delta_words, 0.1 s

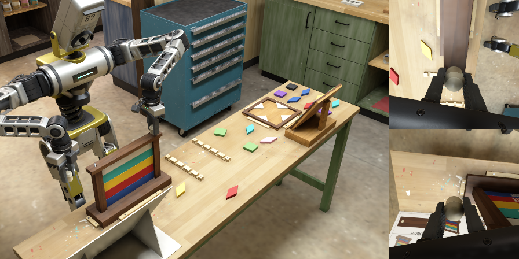R -438 988 1153, 1 100 0, 42 0 91, 29. L -155 949 1393, 0 100 0, -60 0 80, 29. Base. Camera 1225, 0 56 83, 100 -1 0

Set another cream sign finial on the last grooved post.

R right 34 up 55 away 14 ccw 2 close 9 L right 0 close 9 B500500500
